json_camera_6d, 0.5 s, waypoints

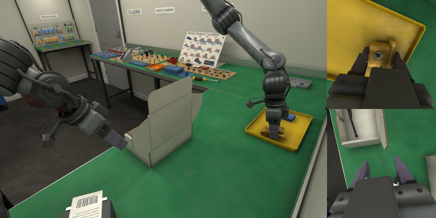R -134 84 488, 47 58 66, 68 23 -69, 60. L 463 95 731, 24 90 37, -57 44 -69, 56. Base. Camera 498, -6 -86 -50
{"right": {"position": [-0.134, 0.084, 0.488], "rotation": [0.556, -0.781, 0.284, 0.682, 0.234, -0.693], "gripper": 0.060}, "left": {"position": [0.463, 0.095, 0.731], "rotation": [0.781, 0.045, -0.623, -0.575, 0.442, -0.689], "gripper": 0.056}, "base": [0.000, 0.000, 0.000]}

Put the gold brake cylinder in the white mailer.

{"right": {"position": [-0.134, 0.084, 0.488], "rotation": [0.556, -0.781, 0.284, 0.682, 0.233, -0.693], "gripper": 0.060}, "left": {"position": [0.455, 0.042, 0.700], "rotation": [0.786, 0.042, -0.617, -0.568, 0.444, -0.693], "gripper": 0.046}, "base": [0.000, 0.000, 0.000]}
